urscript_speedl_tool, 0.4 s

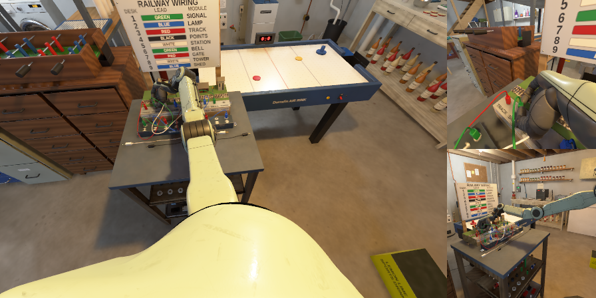R -360 581 700, -52 80 -30, -53 -2 85, 0, tips 21 43 128, 24 68 131, 8 54 75, -14 52 67. Base. Camera 668, 0 81 58, 100 0 0

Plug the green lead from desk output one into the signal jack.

speedl(in_tool([-0.013, -0.001, 0.014, 0.00, 0.00, 0.00]), a=5)
rq_move(255)
set_thumb([0.000, 0.006, -0.003])
set_index([0.001, -0.008, -0.005])
set_middle([0.000, -0.001, 0.003])
set_ring([0.000, 0.000, 0.000])
set_base([0.000, 0.000, 0.000])
